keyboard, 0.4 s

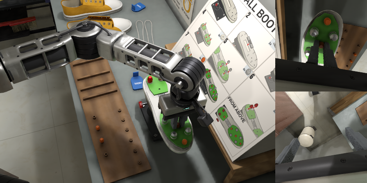R -146 517 91, 0 100 0, 9 0 100, 110. L 113 695 428, 0 100 1, -95 0 -30, 12. Base. Camera 873, 0 79 61, 100 0 0

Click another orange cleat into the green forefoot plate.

L> f3 x12
